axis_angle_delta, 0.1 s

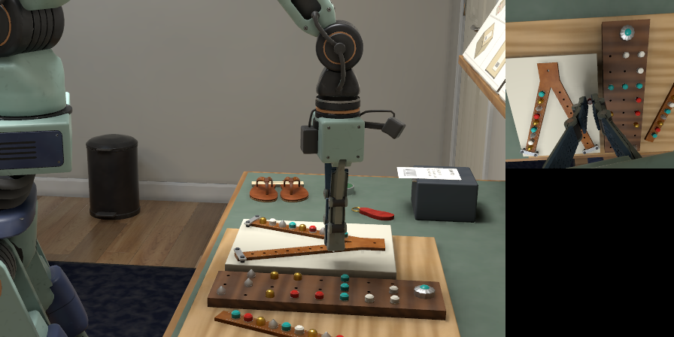R 477 -261 79, 0 -1 -100, -12 -99 1, 11. Base. Camera 119 -1340 498, 20 94 -27, 98 -21 0

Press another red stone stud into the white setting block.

position: 2.4 3.8 0.0; rotation: 0.00 0.00 1.00 4.5; gripper: 0.0
base: 0.0 0.0 0.0
